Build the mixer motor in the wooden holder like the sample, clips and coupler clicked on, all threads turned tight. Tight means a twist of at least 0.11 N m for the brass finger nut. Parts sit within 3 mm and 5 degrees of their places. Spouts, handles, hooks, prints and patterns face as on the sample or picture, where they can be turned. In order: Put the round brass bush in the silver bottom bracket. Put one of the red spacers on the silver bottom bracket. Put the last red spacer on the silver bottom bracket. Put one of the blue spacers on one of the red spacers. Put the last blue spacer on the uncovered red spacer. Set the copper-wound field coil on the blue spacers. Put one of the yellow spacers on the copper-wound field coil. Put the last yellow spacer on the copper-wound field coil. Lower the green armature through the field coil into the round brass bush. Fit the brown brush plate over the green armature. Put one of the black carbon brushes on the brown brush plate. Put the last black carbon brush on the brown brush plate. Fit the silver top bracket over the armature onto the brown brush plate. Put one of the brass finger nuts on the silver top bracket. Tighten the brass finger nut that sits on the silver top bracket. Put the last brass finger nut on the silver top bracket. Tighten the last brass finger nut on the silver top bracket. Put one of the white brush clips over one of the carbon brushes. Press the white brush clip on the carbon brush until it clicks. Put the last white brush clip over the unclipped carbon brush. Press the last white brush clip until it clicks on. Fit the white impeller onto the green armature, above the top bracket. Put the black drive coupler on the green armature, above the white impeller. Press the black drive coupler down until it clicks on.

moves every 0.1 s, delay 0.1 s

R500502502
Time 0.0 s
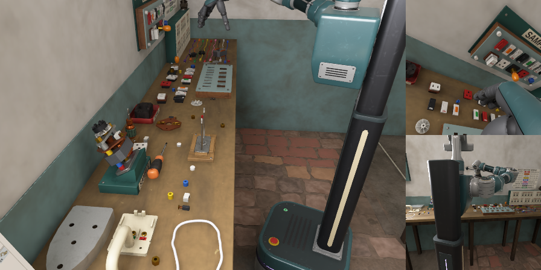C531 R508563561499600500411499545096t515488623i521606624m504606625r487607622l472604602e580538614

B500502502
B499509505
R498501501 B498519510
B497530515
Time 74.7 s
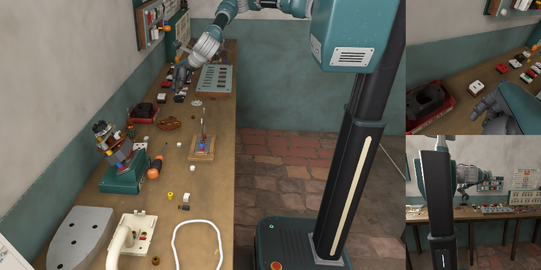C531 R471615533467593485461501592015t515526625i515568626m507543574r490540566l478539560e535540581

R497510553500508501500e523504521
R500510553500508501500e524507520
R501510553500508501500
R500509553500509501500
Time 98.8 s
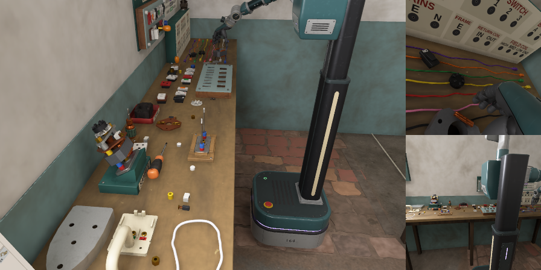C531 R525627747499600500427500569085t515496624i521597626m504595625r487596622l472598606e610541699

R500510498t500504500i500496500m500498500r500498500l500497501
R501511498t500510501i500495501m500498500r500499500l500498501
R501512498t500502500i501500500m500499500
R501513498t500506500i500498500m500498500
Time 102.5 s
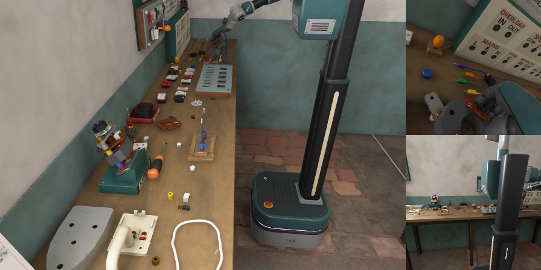C531 R520619695499600500417499556052t516514625i520581625m503581625r487581622l472577609e616540699

R496490445499495500500
R496490445500495500500
R496490445500495500500e471500501
R496489445500495500500e466497500
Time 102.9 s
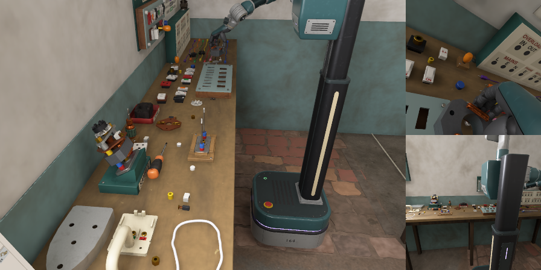C531 R518615671499600499413499550052t515514625i520581625m504581625r487581622l472577609e607540699

R495488445500495500500e460495497
R496489446500495499500
R496490446500495499500
R496490445500495500500
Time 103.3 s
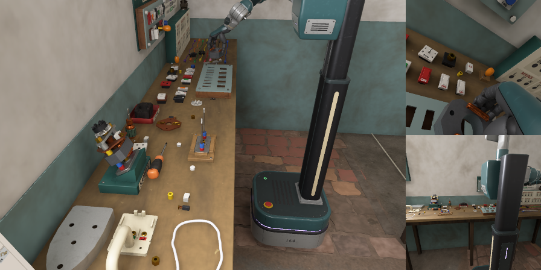C531 R515611648499600499410500544052t515514625i520581625m504581625r487581622l472577609e590539698

R496489445500495500500
R496489445499495500500e450496478
R496489445499495500500e450495474
R496489445500495500500e451495470
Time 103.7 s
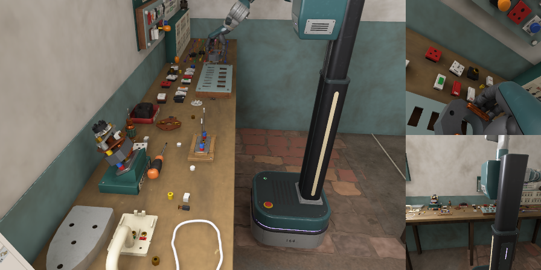C531 R513607625500600499407500537052t515514625i520581625m504581625r487581622l472577609e567539690

R496489446500495500500
R496489446500495500500
R496489446500495500500
R496489445500495500500
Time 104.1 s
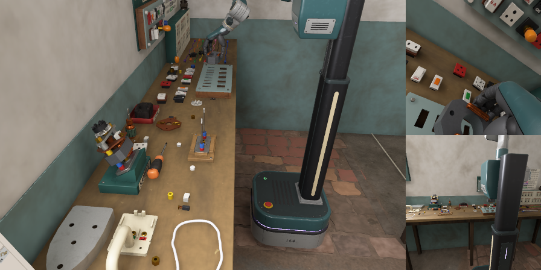C531 R510603602500600499405500530052t515514625i520581625m504581625r487581622l472577609e546538674

R496489445500495501500e467490454
R496489446500495501500
R496488446500495500500
R496489446499495500500
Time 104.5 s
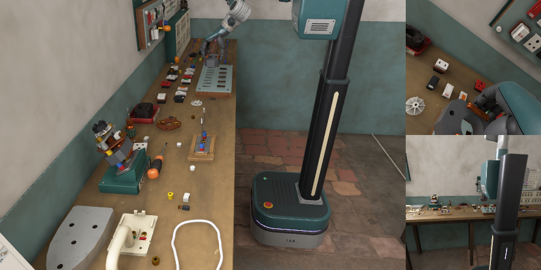C531 R508599578499600499403500523052t515514625i520581625m504581625r487581622l472577609e531536654

R496489446499495500500
R496489447500495501500
R497490451500495501500
R498491457500496500500
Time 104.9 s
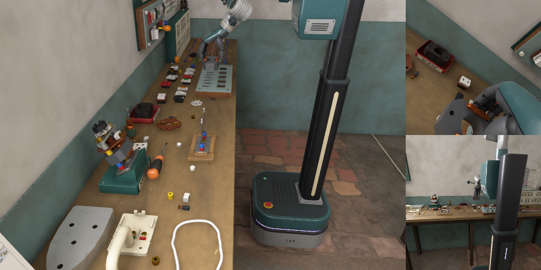C531 R506595555500600499401500515052t515514625i520581625m504581625r487581622l472577609e523534633

R498493469499497500500
R499494480
R500496492
hold
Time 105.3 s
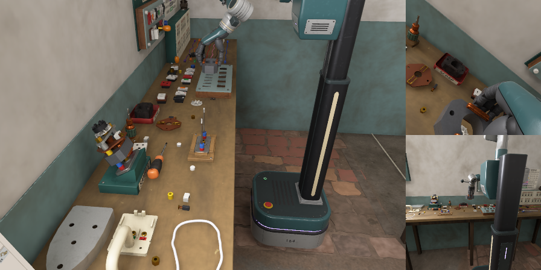C531 R504593541500600499401500511052t515514625i520581625m504581625r487581622l472577609e521534620

hold
hold
hold
hold
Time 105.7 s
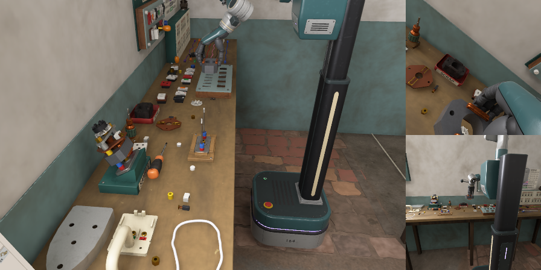C531 R504593541500600498401500511052t515514625i520581625m504581625r487581622l472577609e521534620

hold
R501499501501500500500
hold
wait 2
B500503500
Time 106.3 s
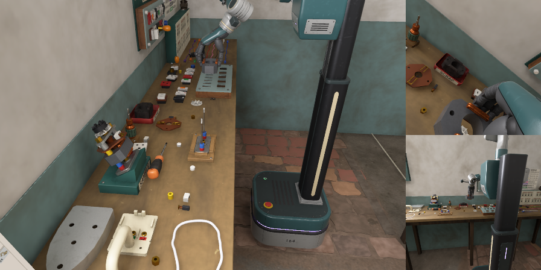C531 R504593541500600499401500511052t515514625i520581625m504581625r487581622l472577609e521534620

B500510500
B500521500
B500532500
B500541501
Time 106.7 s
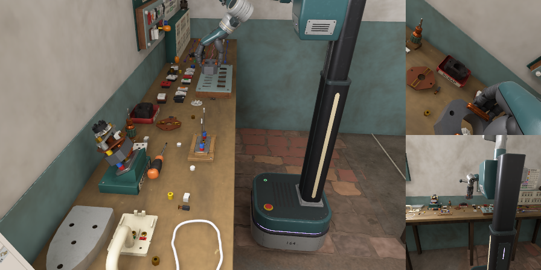C531 R504593536500600499401500511052t515514625i520581625m504581625r487581622l472577609e521534616

B500549501
B500554500
B500558500
B500561501
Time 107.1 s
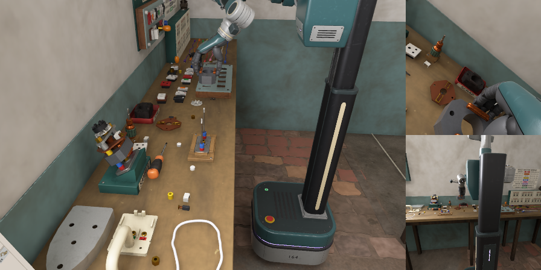C531 R502594511500600500401500511052t514514625i520581625m504581625r487581622l472577609e519534596

B500561500
B500557499
B499553500
B499548501
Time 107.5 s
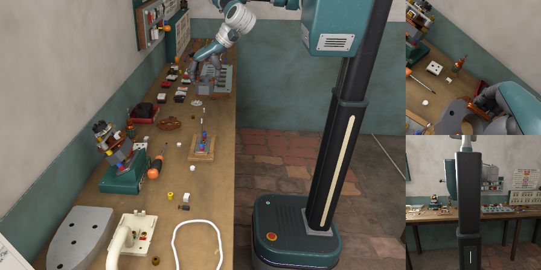C531 R499593488500600499401500511052t514514625i520581625m504581625r487581622l472577609e517533574

B500542501
B500533500
B500523500
B500512500
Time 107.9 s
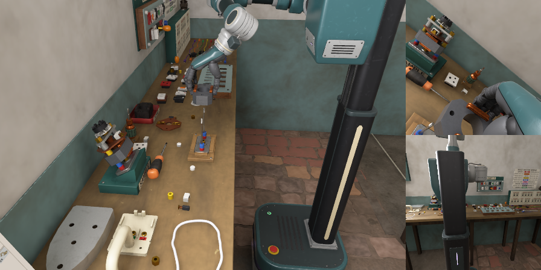C531 R498593470500600500401500511052t514514625i520581625m504581625r487581622l472577609e515533555

hold
hold
hold
hold
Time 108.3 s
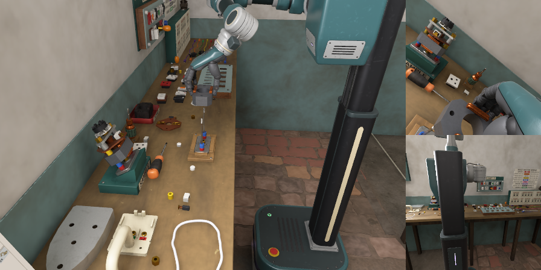C531 R498593469500600499401500511052t514514625i520581625m504581625r487581622l472577609e515533553

hold
hold
hold
hold
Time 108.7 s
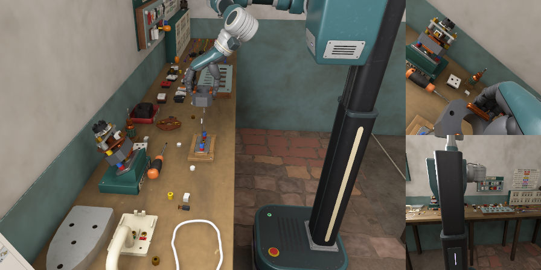C531 R498593468500600499401500511052t514514625i520581625m504581625r487581622l472577609e514533552

R502500503
R502503503
R502505504
R501505504
